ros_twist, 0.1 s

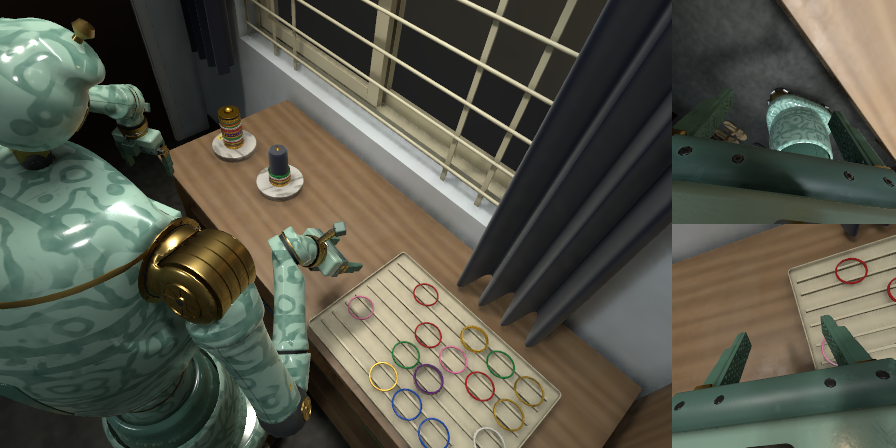R 408 -317 155, 65 -35 -68, -48 -88 0, 81. L 423 279 165, 1 0 -100, 17 -98 0, 110. Base. Camera -132 -501 980, 58 23 -78, 42 -90 5

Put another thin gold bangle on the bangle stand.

right_twist: {linear: {x: -0.172, y: -0.166, z: -0.080}, angular: {x: -0.04, y: -0.06, z: -0.69}}
right_gripper: {position: 0.081}
left_twist: {linear: {x: 0.000, y: 0.000, z: 0.000}, angular: {x: 0.00, y: 0.00, z: 0.00}}
left_gripper: {position: 0.110}
cmd_vel: {linear: {x: 0.000, y: 0.000}, angular: {z: 0.00}}
